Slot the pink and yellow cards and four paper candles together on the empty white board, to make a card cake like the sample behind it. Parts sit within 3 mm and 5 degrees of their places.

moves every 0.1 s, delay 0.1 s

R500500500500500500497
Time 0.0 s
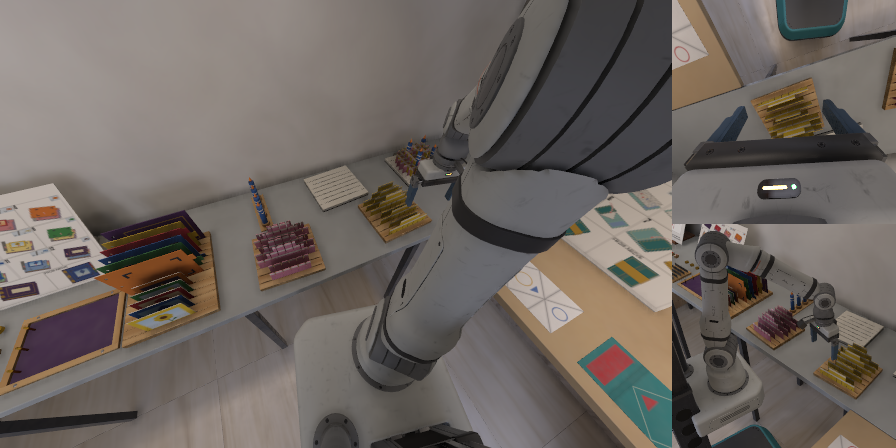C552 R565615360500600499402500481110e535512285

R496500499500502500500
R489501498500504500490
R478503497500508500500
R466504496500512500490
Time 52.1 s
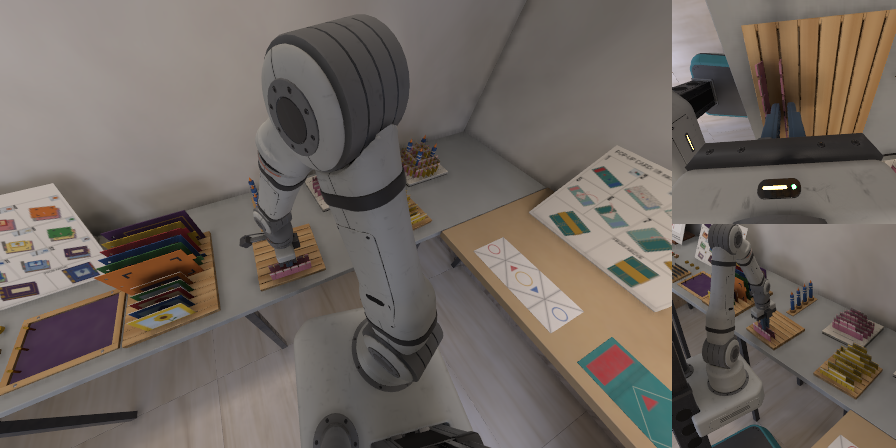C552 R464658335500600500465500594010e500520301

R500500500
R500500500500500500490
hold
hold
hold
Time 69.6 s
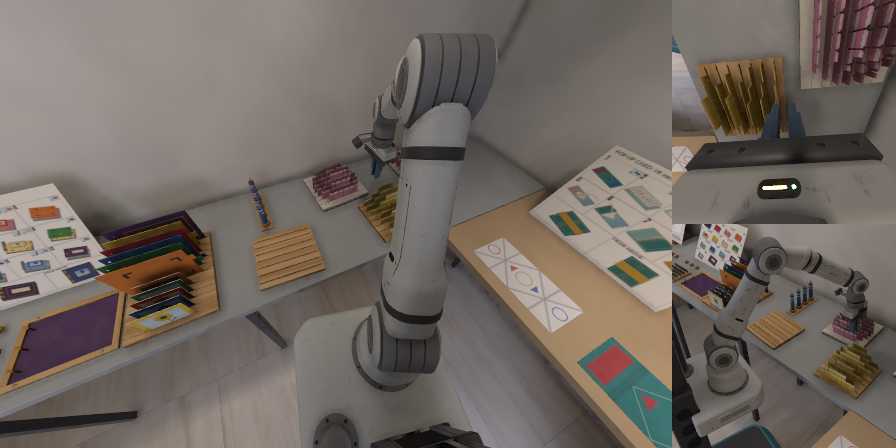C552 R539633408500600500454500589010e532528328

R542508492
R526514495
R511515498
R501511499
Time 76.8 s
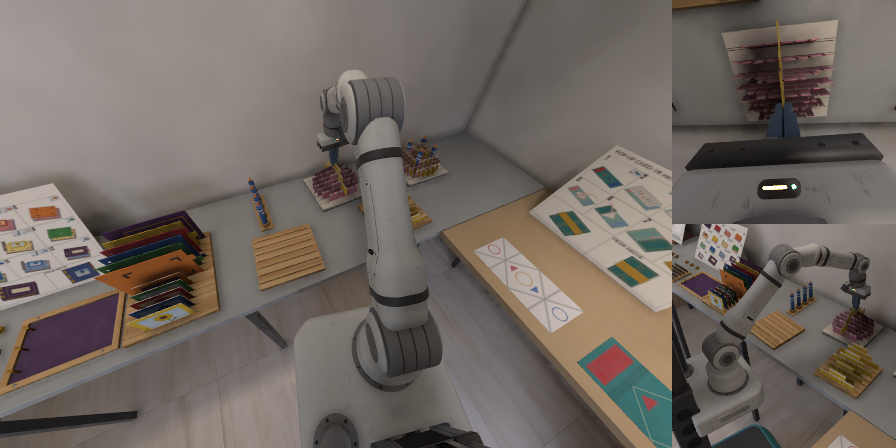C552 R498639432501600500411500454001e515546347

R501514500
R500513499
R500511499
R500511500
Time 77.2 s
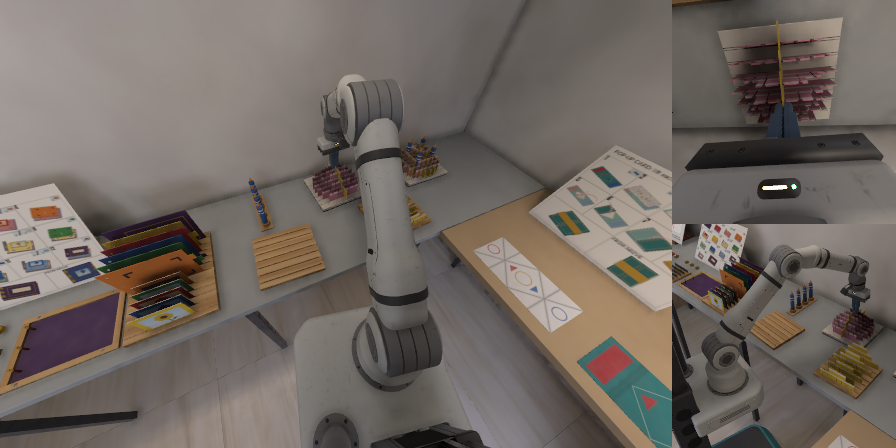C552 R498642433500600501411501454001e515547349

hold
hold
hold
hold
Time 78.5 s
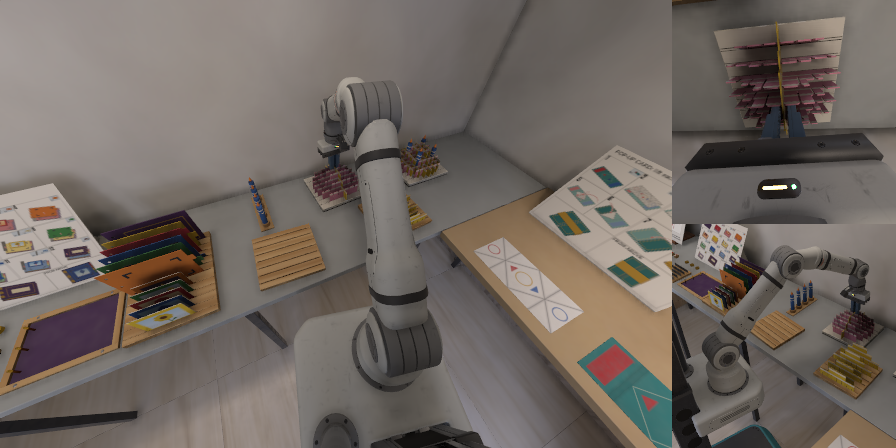C552 R498644432500600500411500454010e515548349

R500492500
R501482500
R504470499500503500500
R509465496500507500500
R515472494500513500500
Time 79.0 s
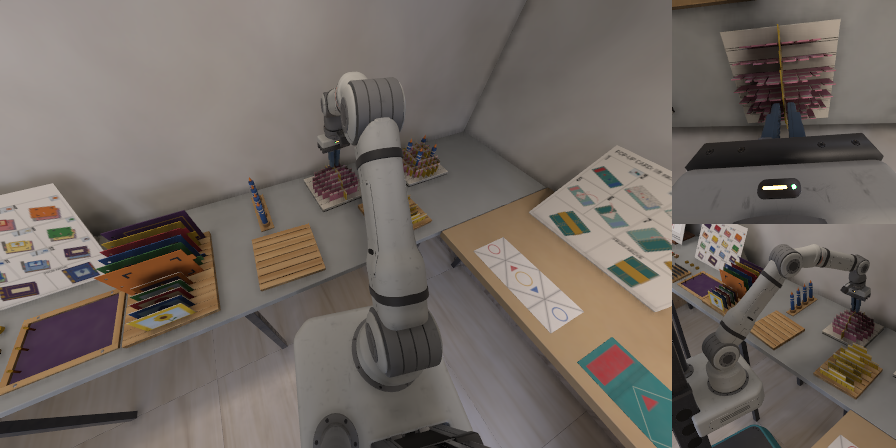C552 R499638432500600500411500455010e516545347

R520486491500517500500
R522497491499519500500
R523501491499520500500
R522501491500520500500
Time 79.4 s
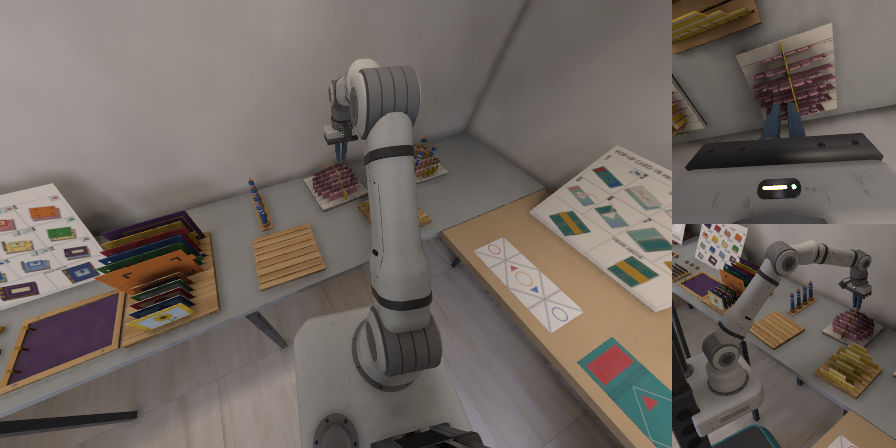C552 R506631429500600500403500475010e519540343

R523502491500520500500
R523501491500519500500
R523502491500519500500
R522502490500520500500
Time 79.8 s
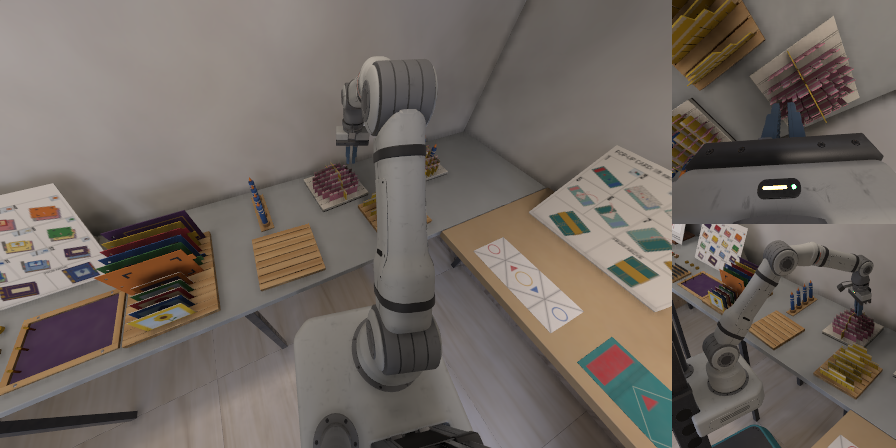C552 R515631425500600500400500503010e524537340

R522501490500520500500
R523501491500520500500
R523502491500519500500
R523501491500519500500
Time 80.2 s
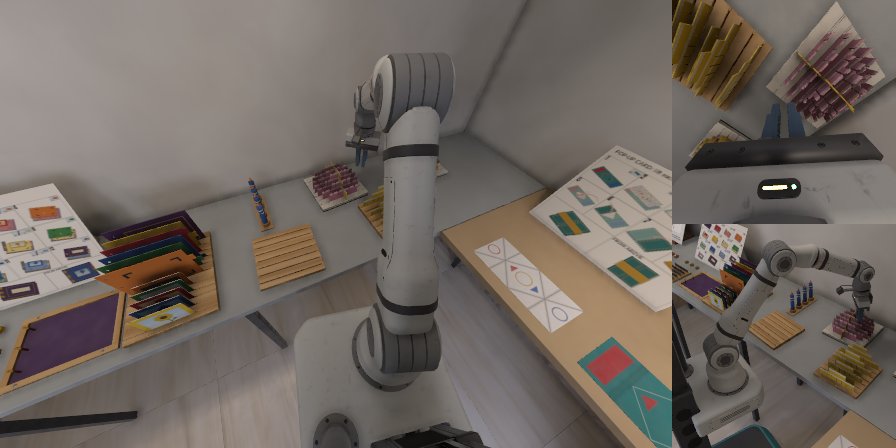C552 R524632421500600500405500531010e528534337

R522501491500519500500
R523502491500520500500
R523502491500520500500
R523501491500520500500
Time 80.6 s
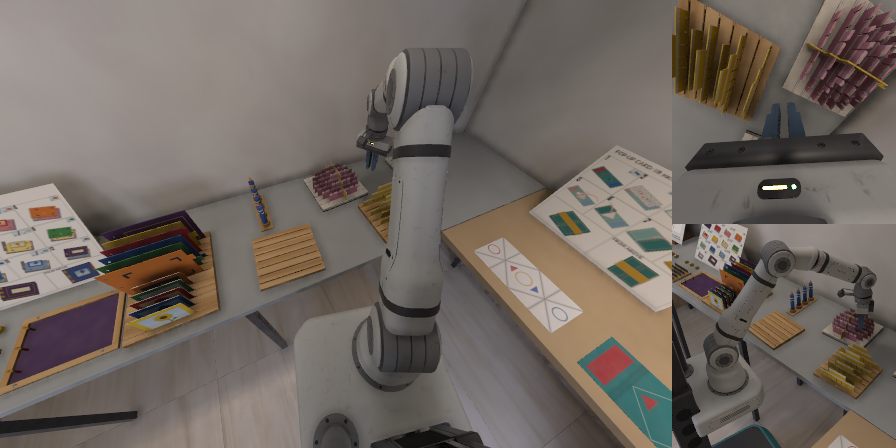C552 R534633418500600500417500555010e532533335

R522501490500519500500
R523502491500519500500
R523503491499519500500
R521506492499518500500
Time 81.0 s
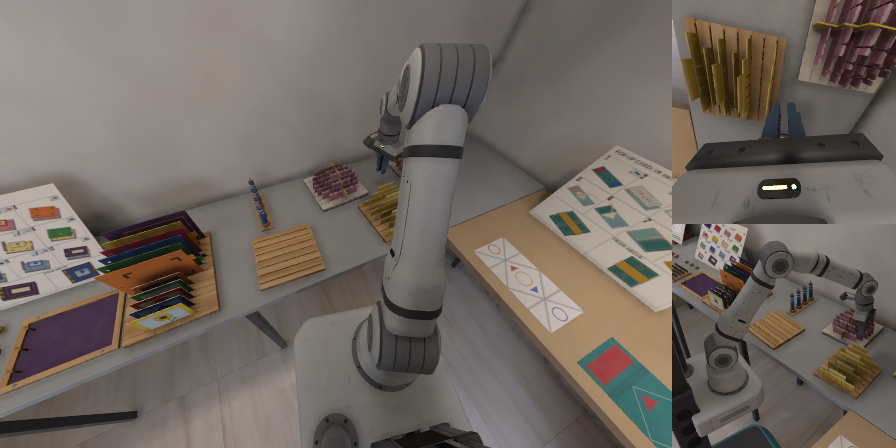C552 R543634414500600500435500576010e535531333

R518511492500516500500
R512515495500511500500
R506516498
R501511500
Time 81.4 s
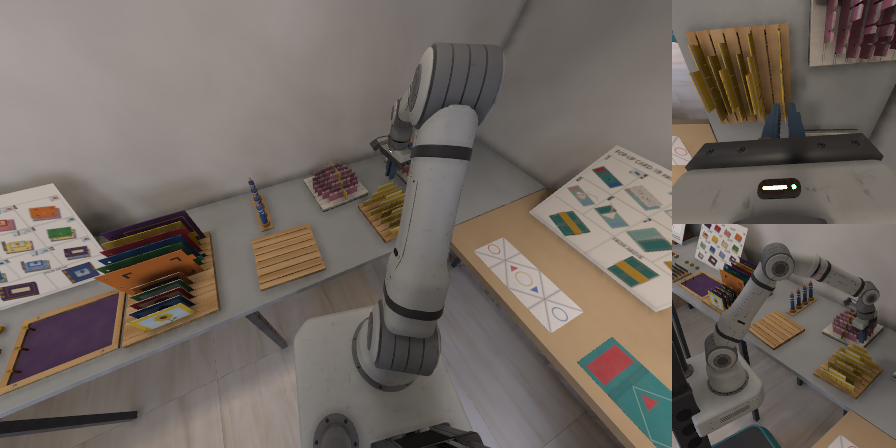C552 R550637411500600500453500589010e539531333

hold
hold
hold
R500507499
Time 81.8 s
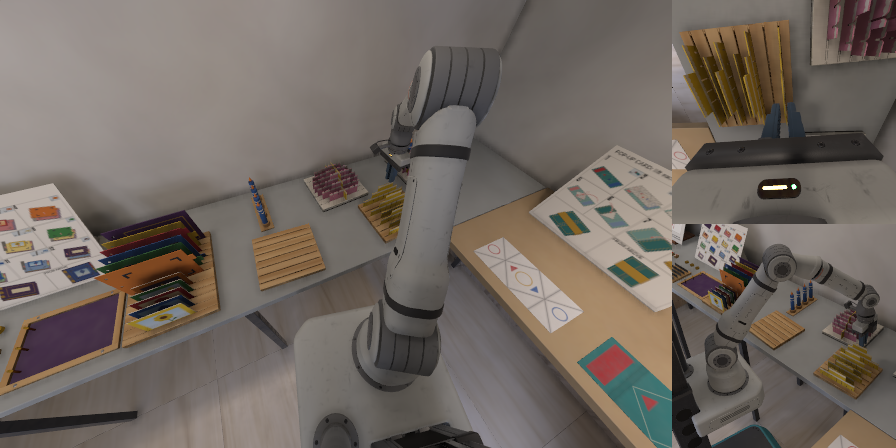C552 R550640411500600499454500589010e539532334

R500514499
R500517499
R500515501
R500509500
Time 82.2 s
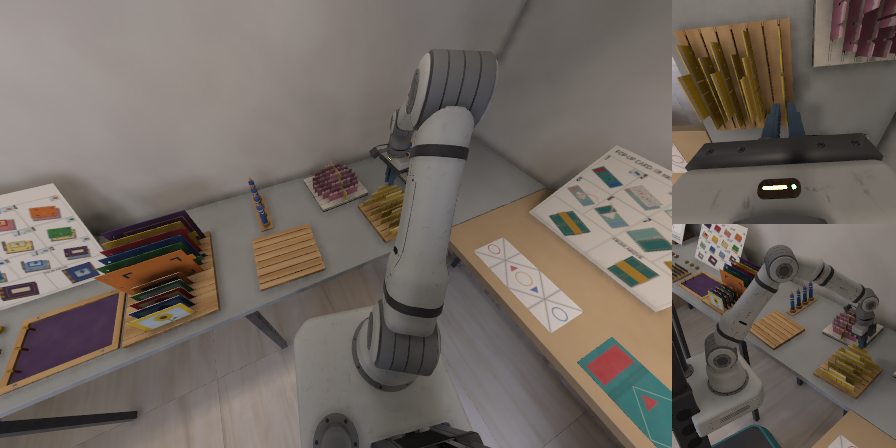C552 R550645411500600499454501589010e539534335

hold
hold
R500499500500500500490
R500500500
hold
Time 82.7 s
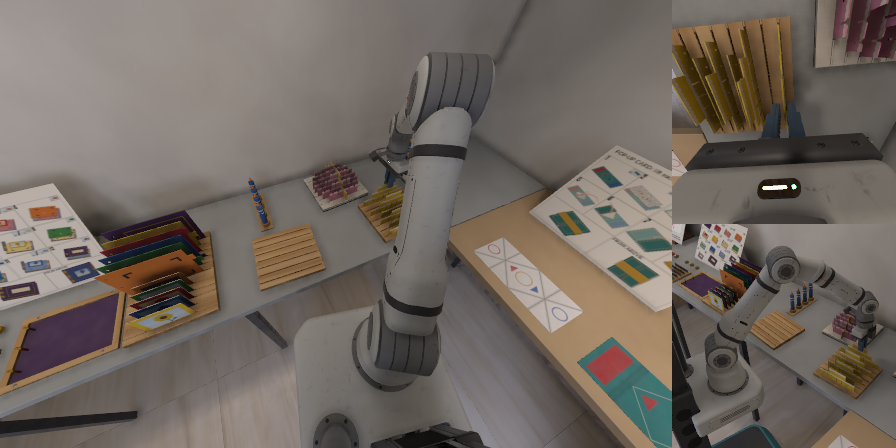C552 R550647411500600499454501589010e539534337

hold
hold
hold
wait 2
R500492500
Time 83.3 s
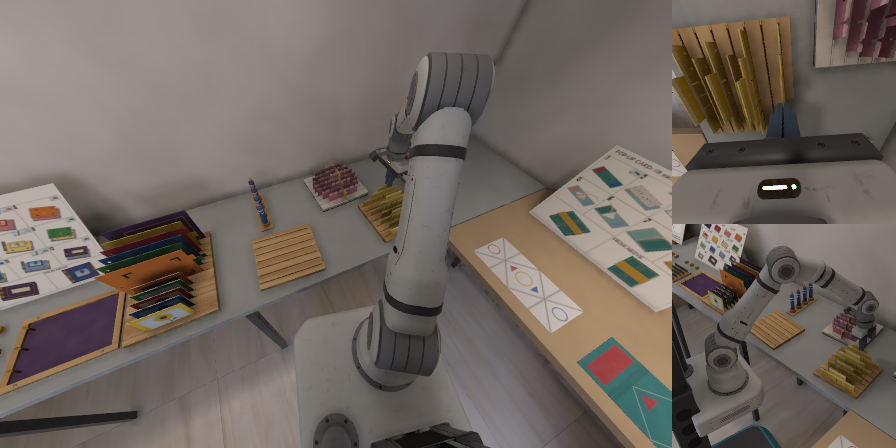C552 R550647411500600499454501589001e539535337

R500482500
R498467501501498500500
R494460501500495500500
R486463504500489500500
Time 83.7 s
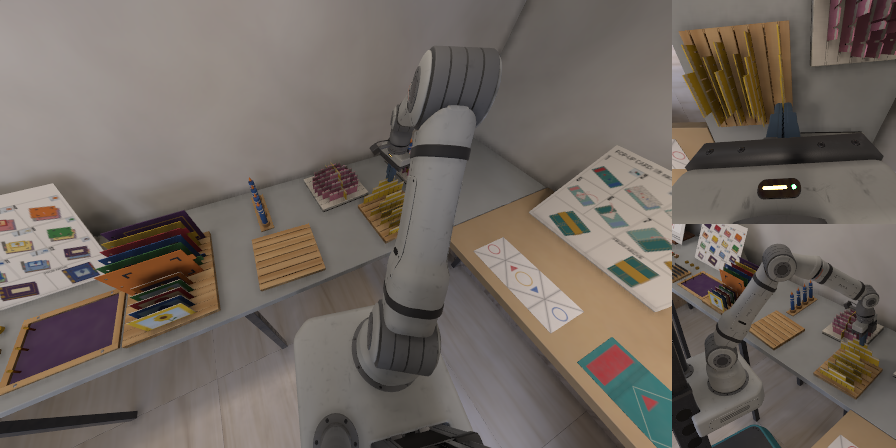C552 R550638411500600500452500588001e539532334

R479473506500484500500
R475483508500481500500
R475489508500480500500
R475492508500480500500
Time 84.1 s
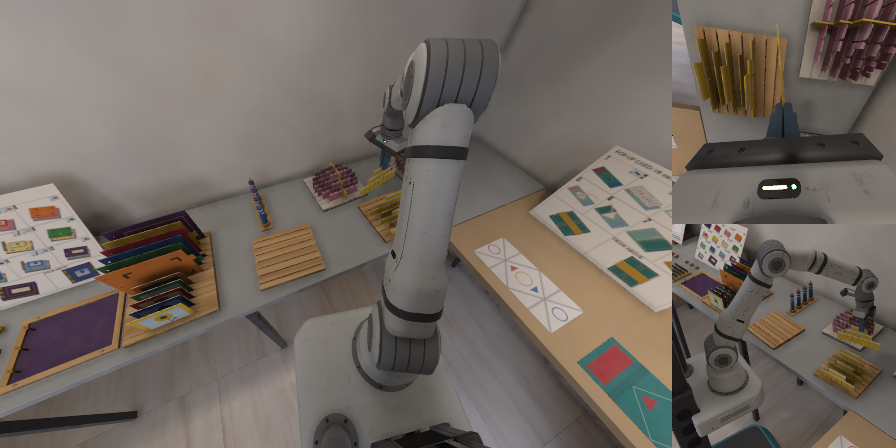C552 R542628414500600500434500575001e535529330

R475492508500480500500
R474492508500480500500
R474492508500481500500
R474492508500481500500
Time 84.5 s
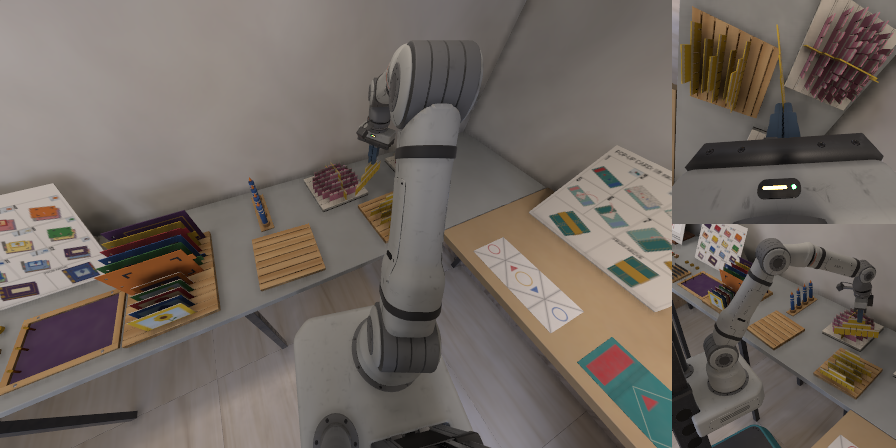C552 R531625417500600500416500554001e531530332

R475492508500480500500
R475491508500480500500
R475491508500480500500
R475492507500480500500
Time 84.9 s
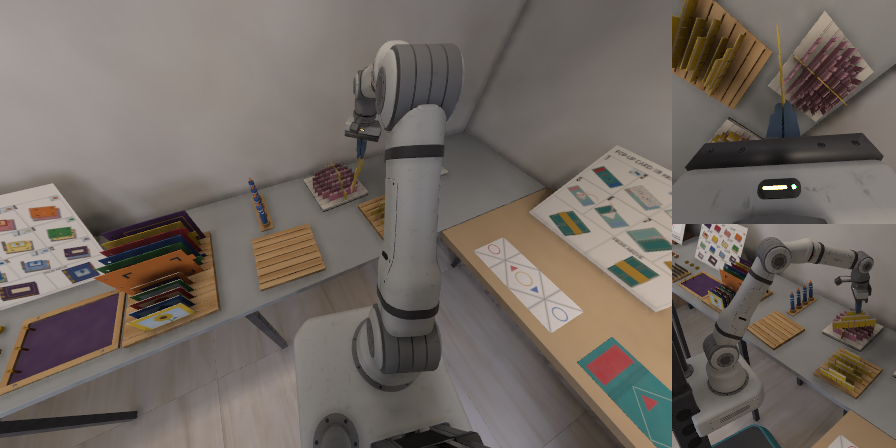C552 R522622420500600500405500532001e527531333

R475492507500480500500
R475492508500480501500
R474492508500480501500
R474492508500481500500
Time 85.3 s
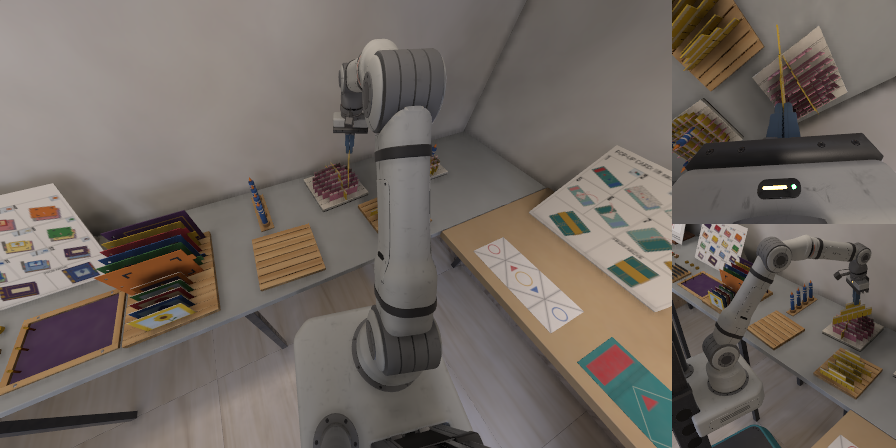C552 R511618424500600499400500500001e523533335

R474492508500481500500
R475491508500480500500
R476493508500480500500
R476497507500481500500
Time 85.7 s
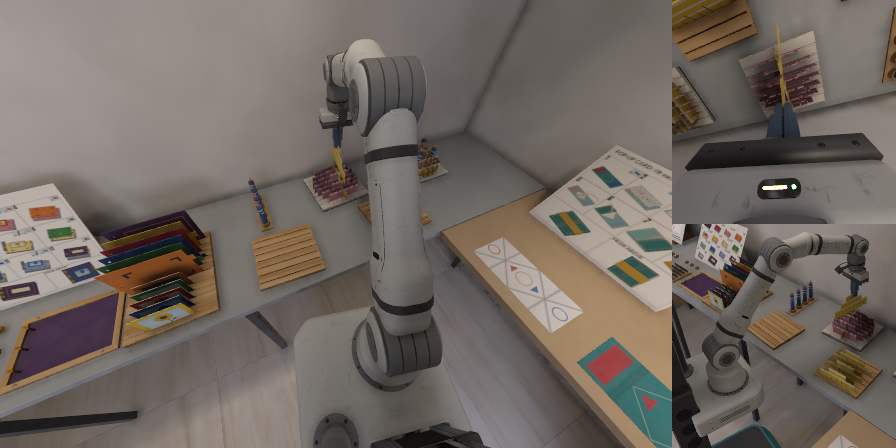C552 R500615427500600499404500472001e518536338

R478502506500483500500
R486510504500489500500
R494514502
R499511500
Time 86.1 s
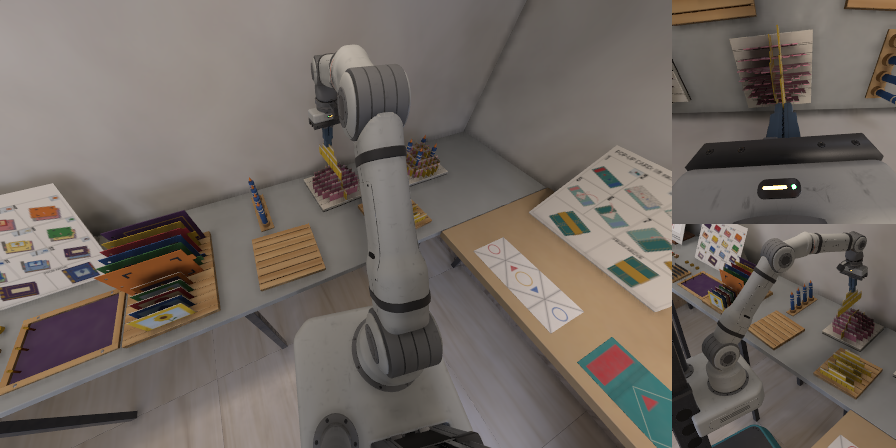C552 R493617429501600499411500454001e514539341

hold
hold
R501499500
hold
hold
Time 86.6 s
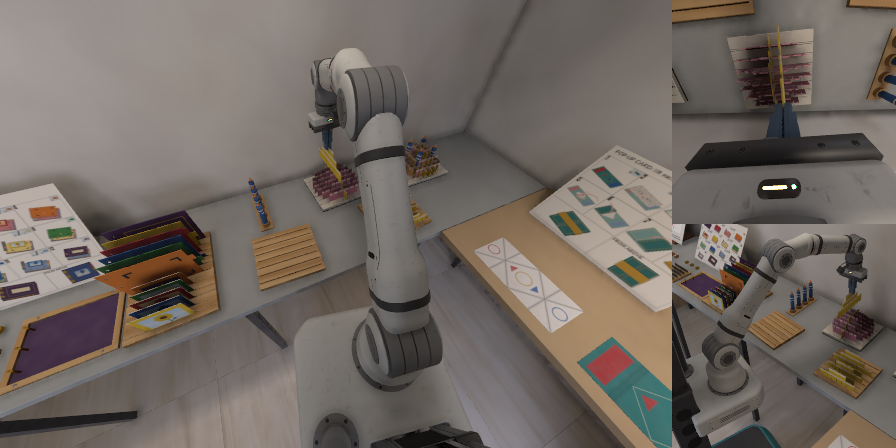C552 R493619429500600499411500454001e514540342

R500504500
R501508500
R501512500
R501514500
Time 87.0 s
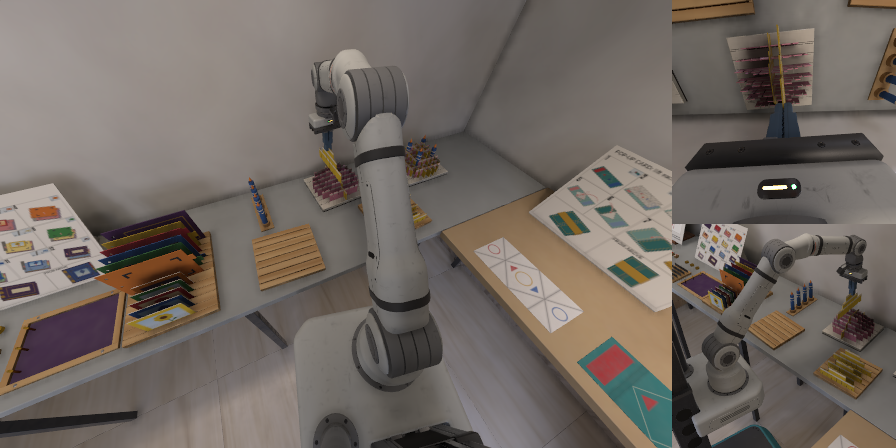C552 R493620429500600499411500454001e514540342

R500518499
R500522499
R500522500
R500520500
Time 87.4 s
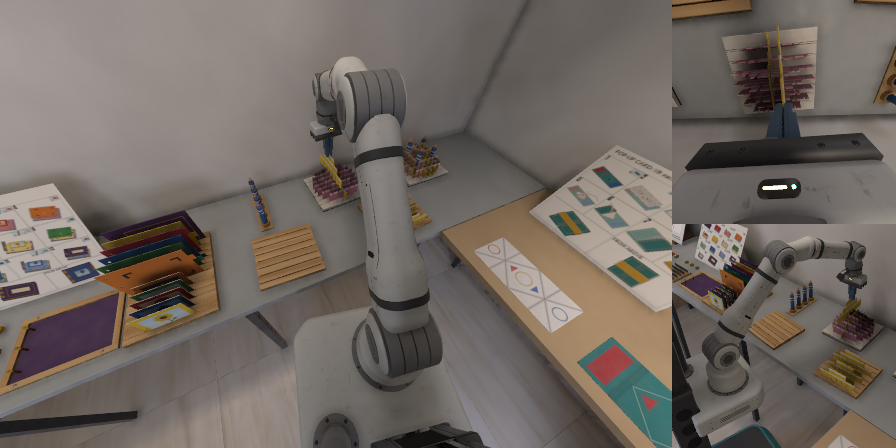C552 R493627429500600499411500454001e514542343

R500516500
R500514500
R500514499
R500515500
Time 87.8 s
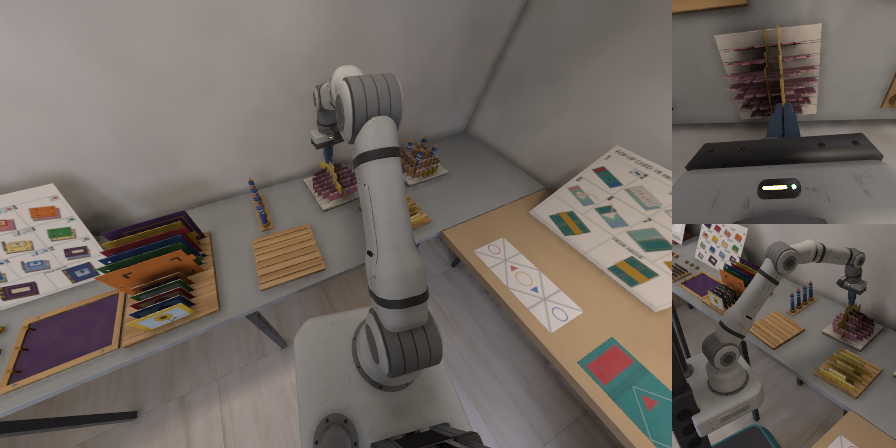C552 R493635429500600499411500454001e513544345

R500515500
R500515500
R500514500
R500512499
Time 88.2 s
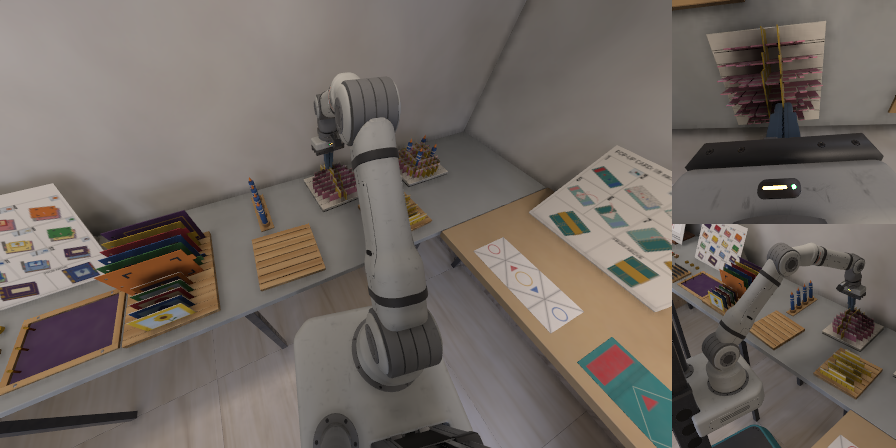C552 R493641429500600499411500454001e513546347

R500507499
hold
hold
R501501500500500500510
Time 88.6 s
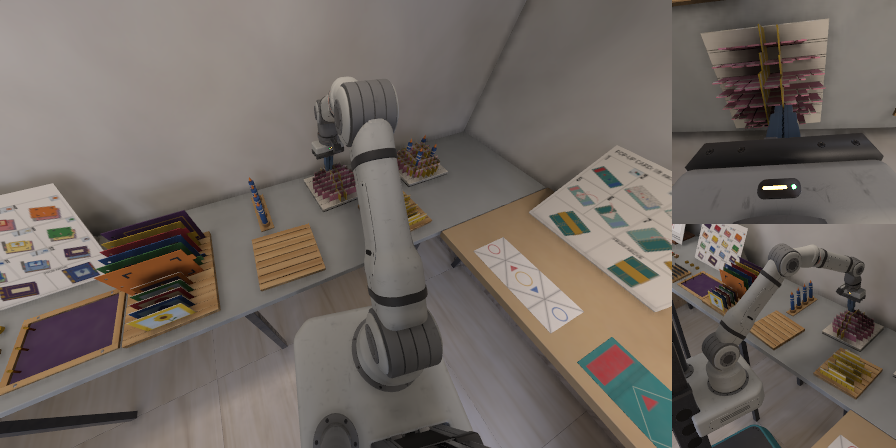C552 R493644429500600499411500454001e512547348

R501501499500500500509
hold
R500499500
hold
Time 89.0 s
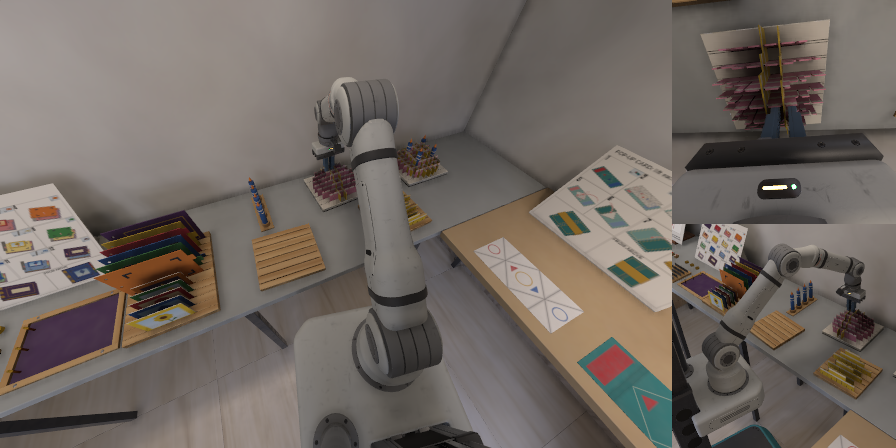C552 R494645429500600499411500454010e513547348

hold
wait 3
R500492500
R501482499
R504469498500503500500
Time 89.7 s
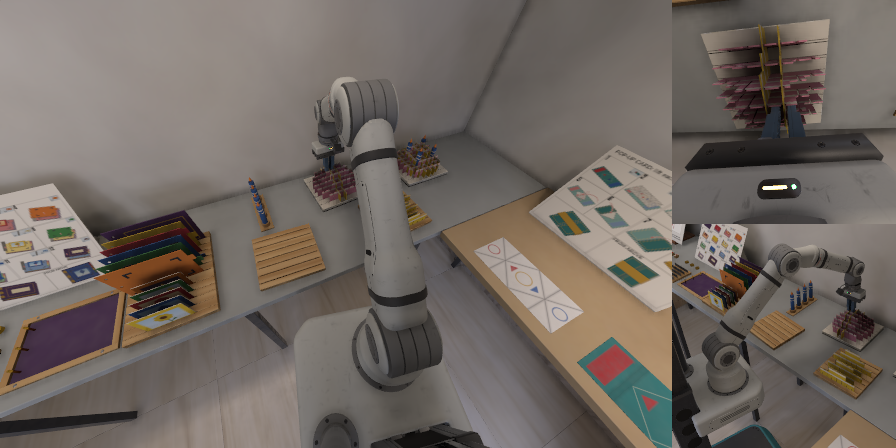C552 R493644429500600499411500454010e513546347

R510464495500507500500
R518472492500513500500
R524486488500517500500
R527497487500519500500
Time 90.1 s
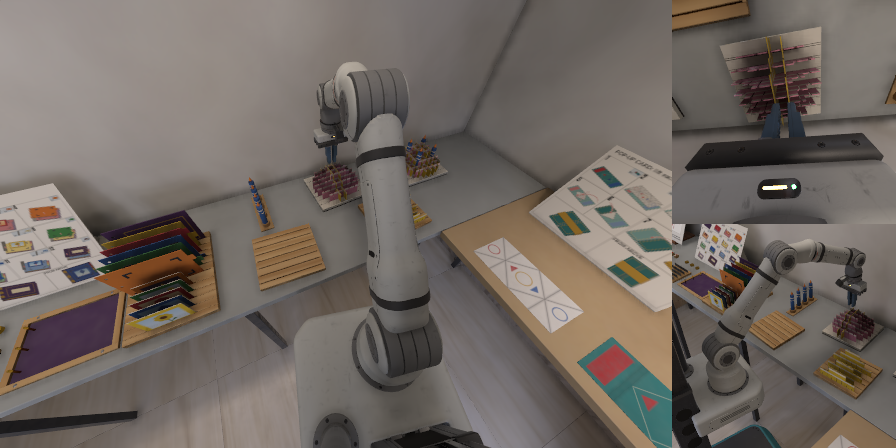C552 R496632428500600500408500460010e515541343

R528501487500520500500
R528501487499520500500
R528502487499520500500
R527501487500519500500
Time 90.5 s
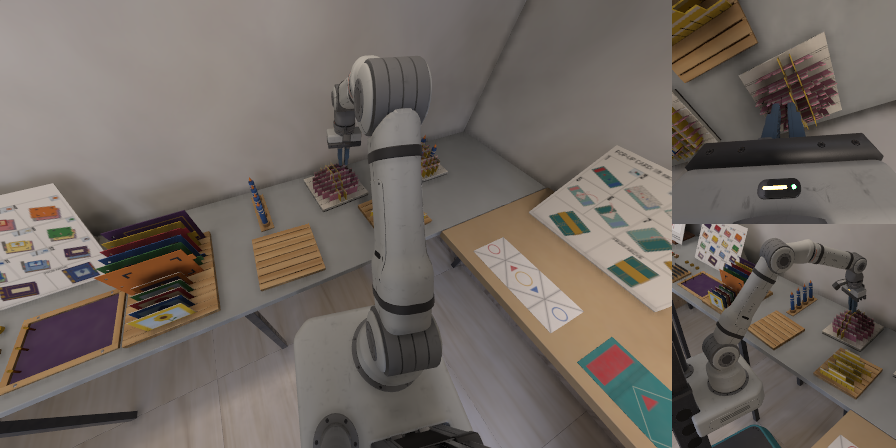C552 R508631422500600499401500490010e521536338

R527501486500519500500
R528501487500519500500
R528502487500520500500
R528502487500520500500
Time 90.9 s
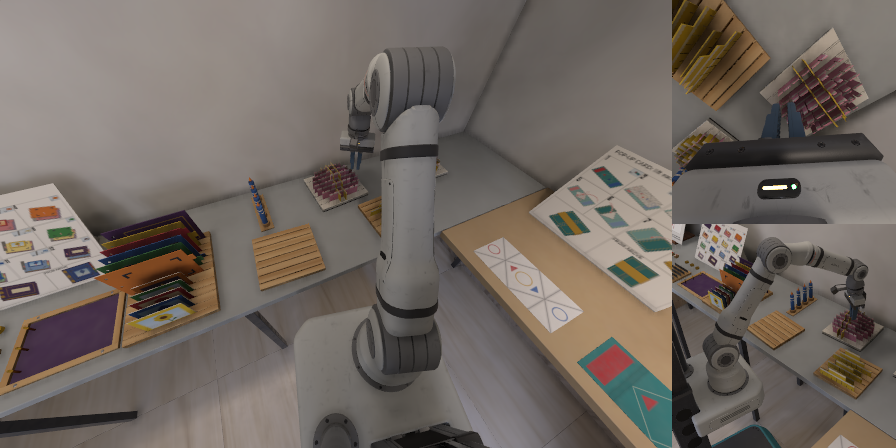C552 R519632417500600499401500517010e526532334

R527501486500520500500
R528501487500519499500
R528501487500519499500
R528502487500519500500
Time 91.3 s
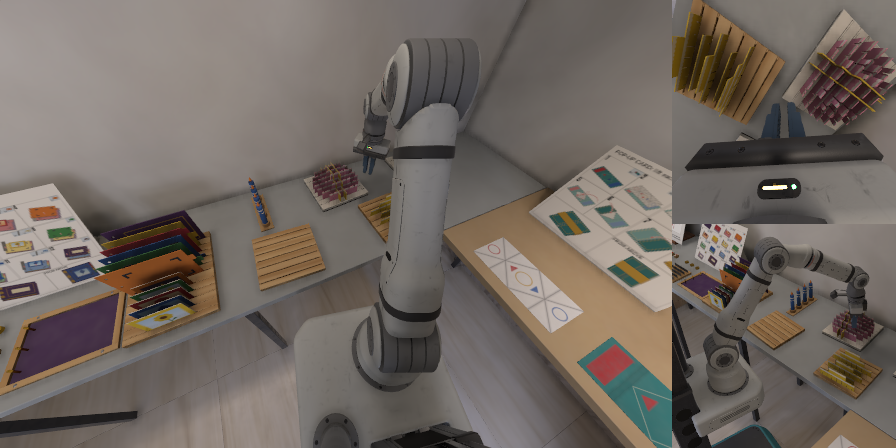C552 R531632411500600500410500544010e530529330

R528502487500520500500
R527502487499520500500
R527501487500520500500
R528501487500519500500
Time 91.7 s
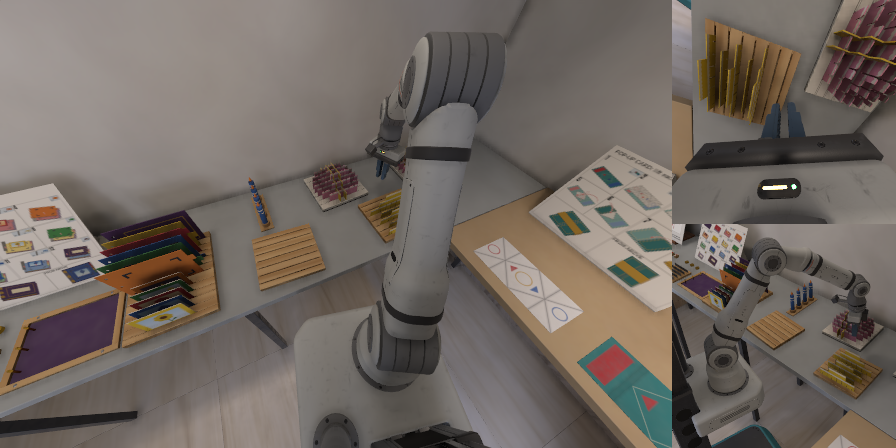C552 R542633406500600499426500567010e535527327

R528502487500519500500
R525507488500518500500
R522511490500516500500
R515515493500510500500
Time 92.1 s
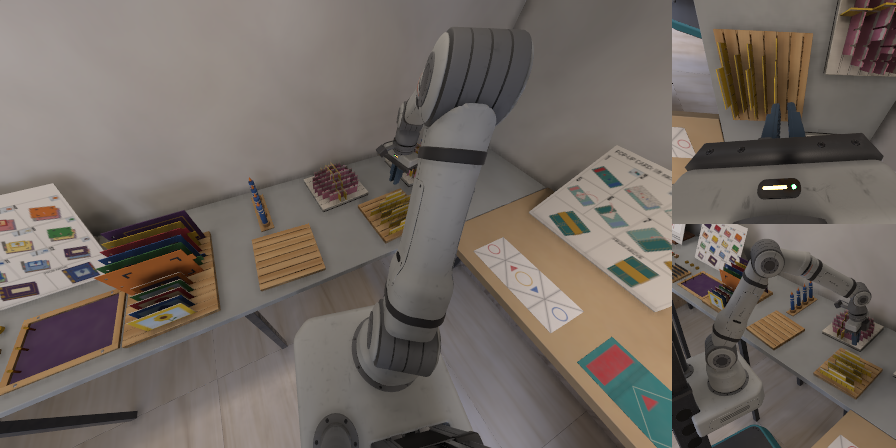C552 R553635401499600500446500584010e539526324

R507516497
R501511499500501499500
hold
hold
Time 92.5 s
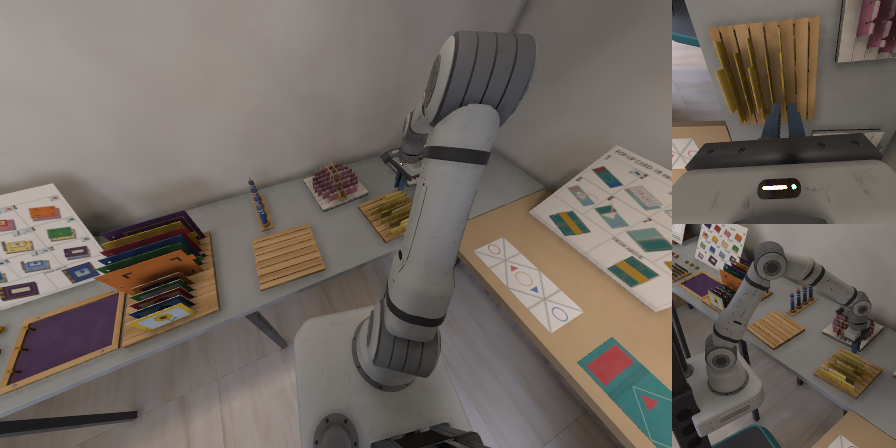C552 R557640399500600500454500589010e541527326

R500500500
R500501500
R500507500
R500513500
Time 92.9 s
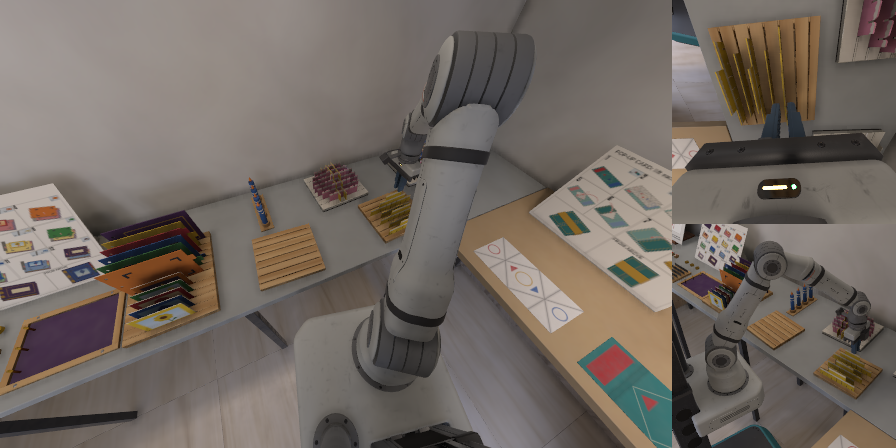C552 R557641399500600500454500589010e541527326

R500517500
R499515500
R500509500
R500503500
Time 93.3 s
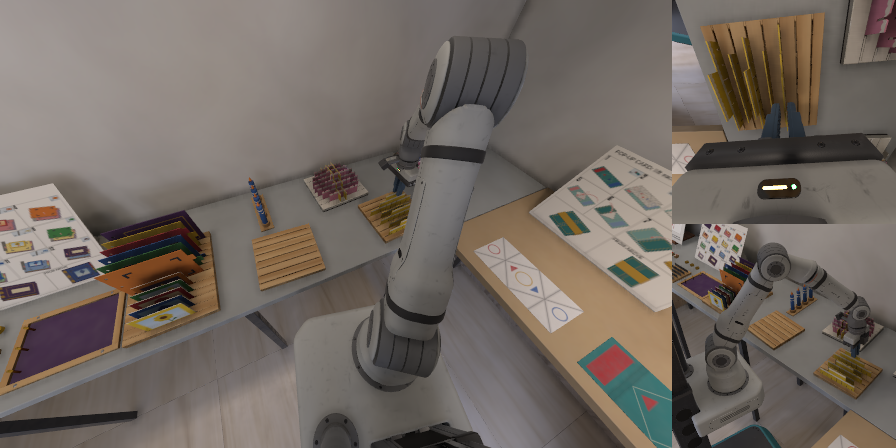C552 R556646399500600500454500589010e542529329

hold
R500500500500500500490
hold
hold
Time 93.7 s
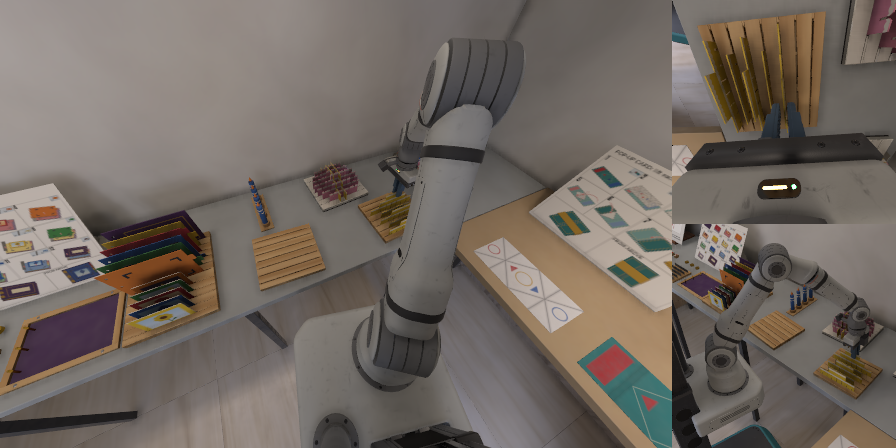C552 R556647399500600500454500589009e542529329

hold
hold
hold
R500491499
R499482500
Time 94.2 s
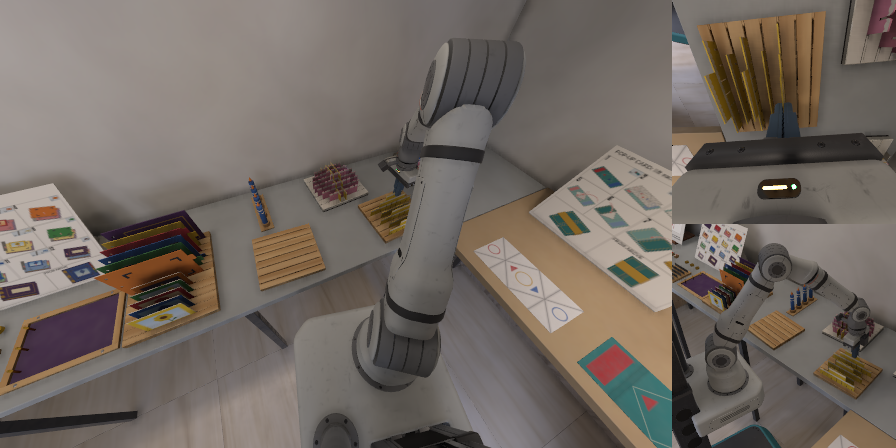C552 R556647399500600500454500589001e542529329

R496469502500497500500
R492462505500493500500
R486466510500488500500
R480476513500483500500
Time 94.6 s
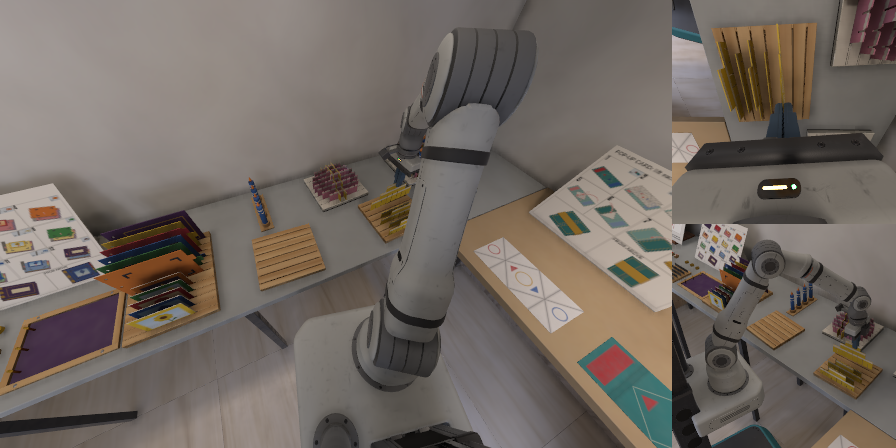C552 R554634400500600500449500586001e540526324

R477486516499481500500
R477490516499480500500
R477491515500480500500
R477491515500480500500
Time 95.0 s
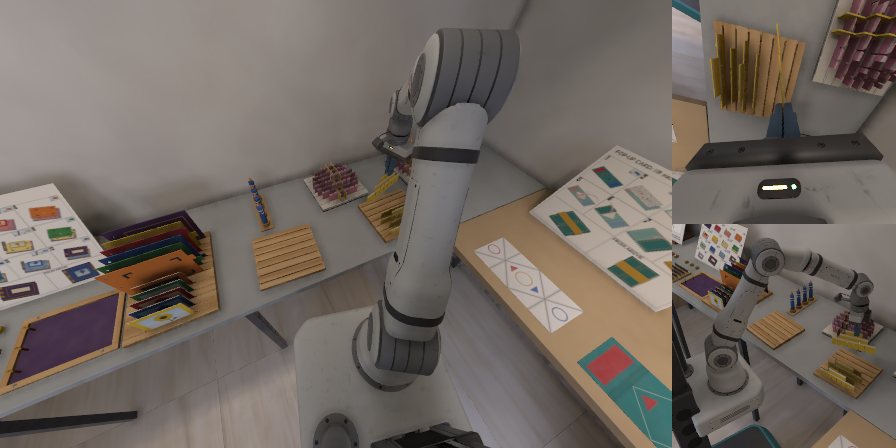C552 R547629406500600499430501572001e536526325

R477491515500481500500
R477491516500481500500
R477491516500480500500
R477491515500480501500
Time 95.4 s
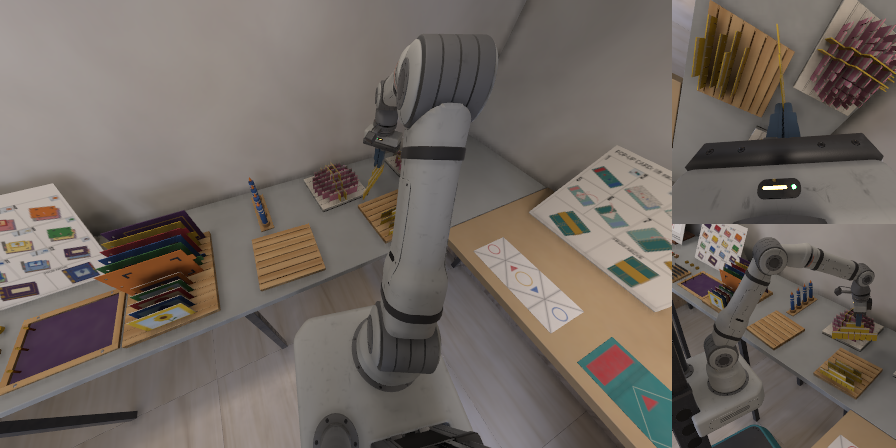C552 R536625413501600499412501547001e533528328

R477492515500481501500
R477491516501481500500
R477491516501480500500
R477491515500480500500
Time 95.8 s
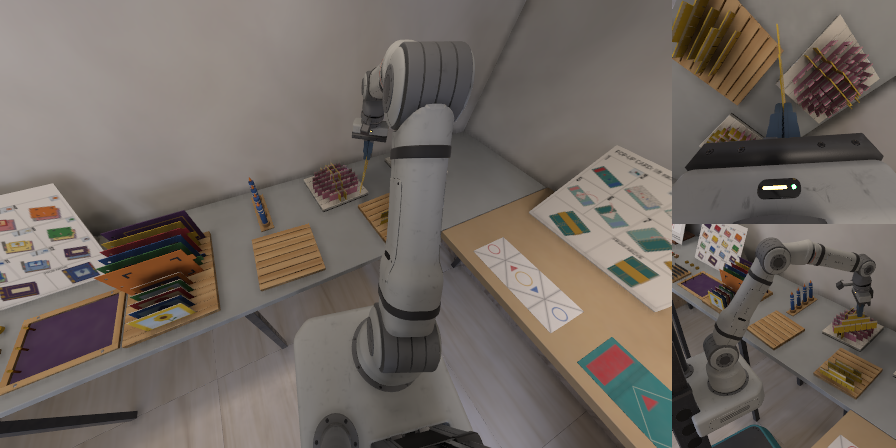C552 R527621419500600500402500520001e529530332

R477491515500481500500
R477492515500481500500
R477491515500480500500
R477491515500480500500
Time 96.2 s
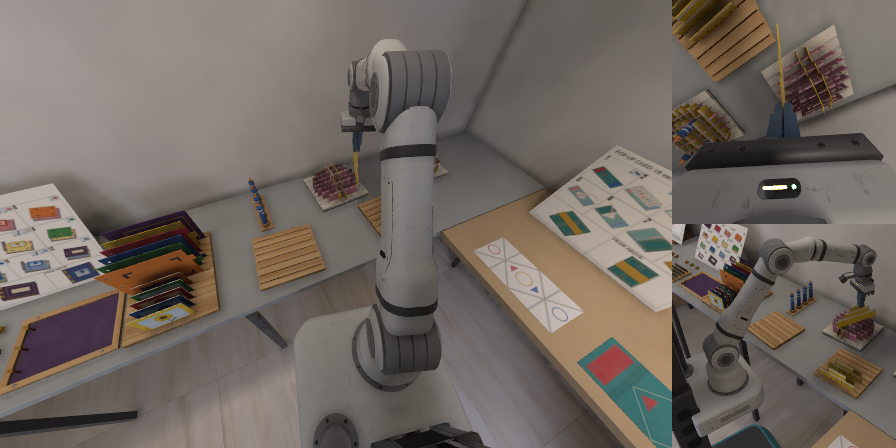C552 R517618426500600499400500493001e525534336

R477491516501481500500
R477492515500481500500
R479496514500481500500
R481502513500483500500
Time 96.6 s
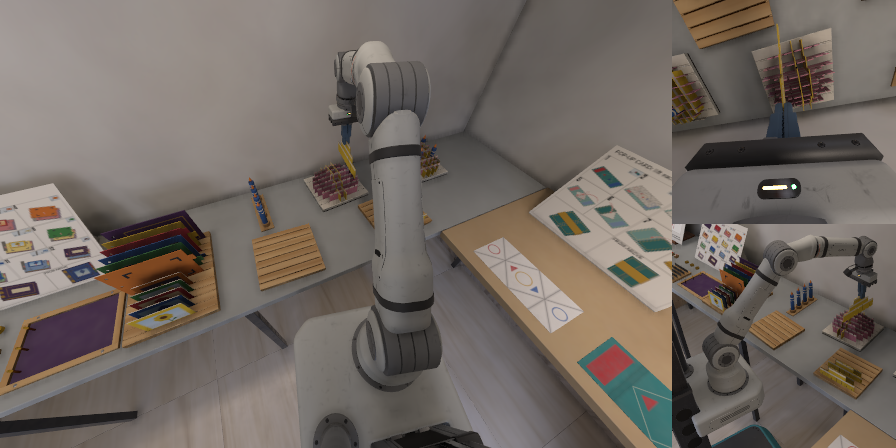C552 R508614432501600499406500466001e521538341

R488510509500490500500
R494514504500496501500
R499511501
R500504500501500500500
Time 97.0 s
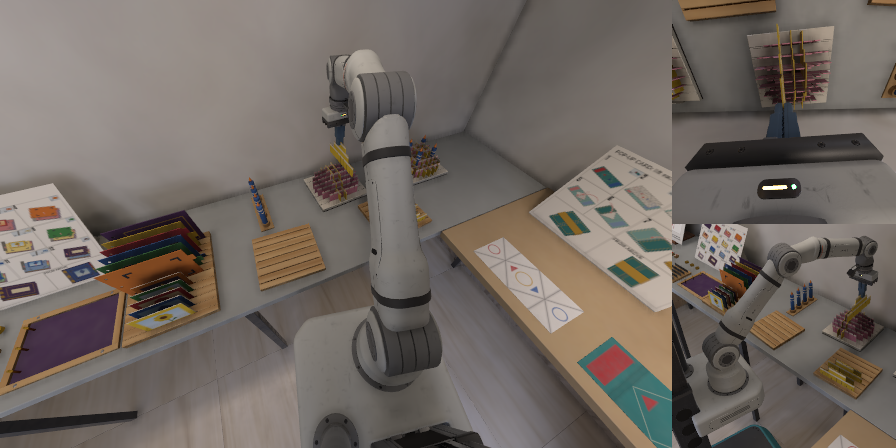C552 R504619435500600499411500454001e518543345

hold
R500499499
hold
R501503499
R500508499
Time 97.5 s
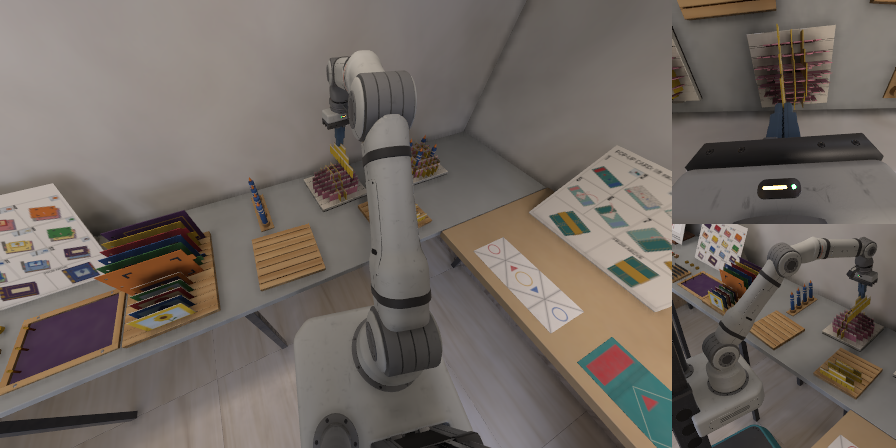C552 R504619435500600500411500454001e518543345

R500512500
R500515500
R500519500
R500521499
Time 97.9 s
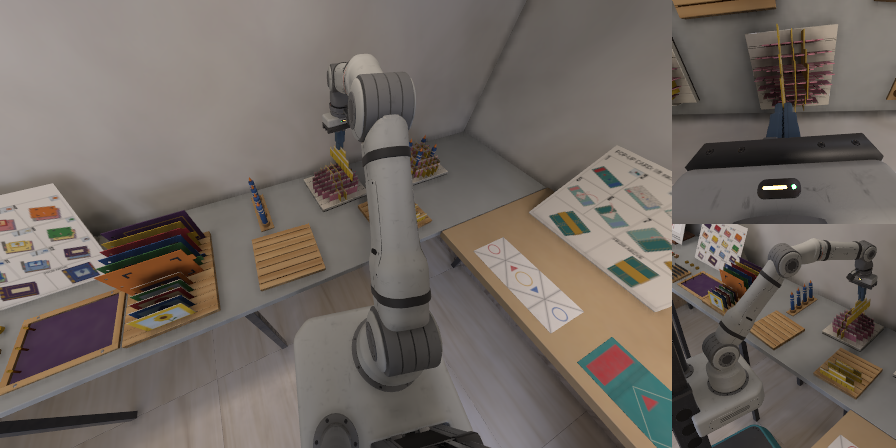C552 R504623435500600500411500454001e518543346

R500521500
R500520500
R500517500
R500514499
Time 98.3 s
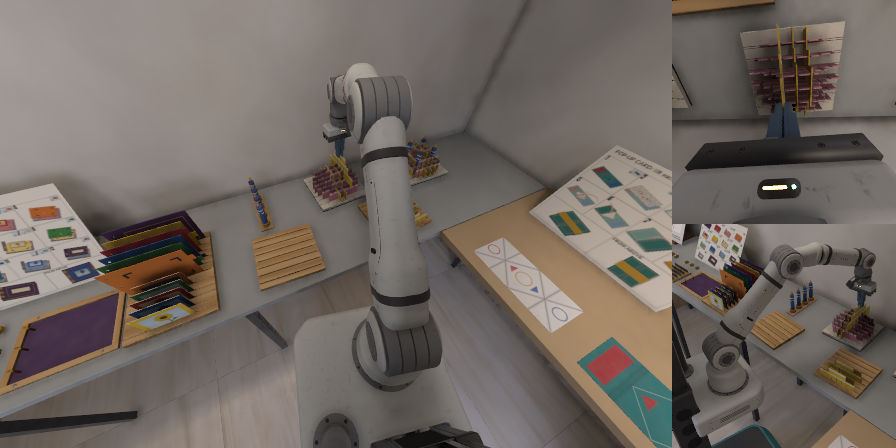C552 R504632435500600500411500454001e518545348

R500513499
R500515500
R500515500
R500515500
